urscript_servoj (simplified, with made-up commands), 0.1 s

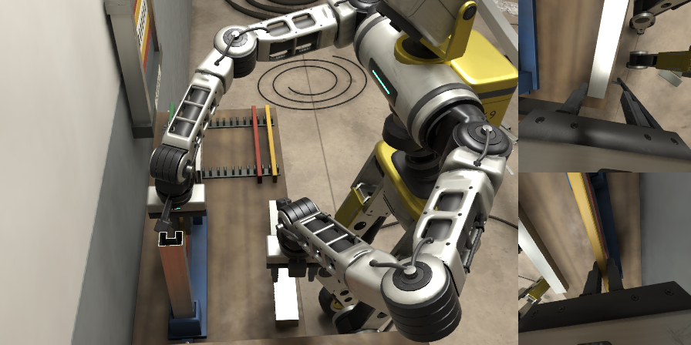R joints 88 -2 -105 54 -84 81 -22, 516 12 889, -2 -9 -100, 98 -20 0, 12. L joints 94 50 -120 126 79 -61 154, 321 161 857, -3 -12 -99, -97 23 0, 61. Torso joints 424. Base. Camera 548 744 1790, -18 -67 -72, -97 26 0
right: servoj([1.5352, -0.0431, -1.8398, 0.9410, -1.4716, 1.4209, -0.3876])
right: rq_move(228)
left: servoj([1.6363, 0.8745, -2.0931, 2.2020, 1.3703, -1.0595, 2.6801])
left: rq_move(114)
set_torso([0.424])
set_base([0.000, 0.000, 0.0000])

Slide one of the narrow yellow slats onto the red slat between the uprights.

right: servoj([1.4910, -0.0599, -1.8572, 0.9048, -1.4920, 1.3843, -0.3984])
right: rq_move(255)
set_base([0.000, 0.000, 0.0003])
